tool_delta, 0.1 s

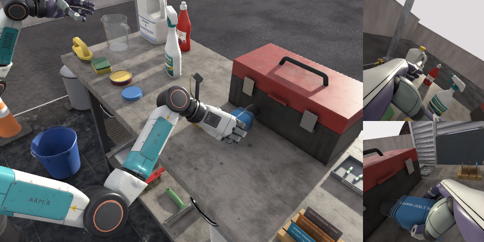R 154 570 641, 49 68 55, 75 0 -67, 56, tips 16 11 123, 21 82 123, 4 82 123, -13 82 120, -28 84 106. L -333 364 1001, 93 38 -5, -7 2 -100, 93, tips 15 10 122, 21 -103 119, 4 -105 123, -13 -106 119, -28 -102 98. Camera 1553, 0 66 75, 100 1 0

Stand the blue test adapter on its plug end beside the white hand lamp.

R505498496499499497485t499538488i500476497m501487498r501495500l499499500 L500500499
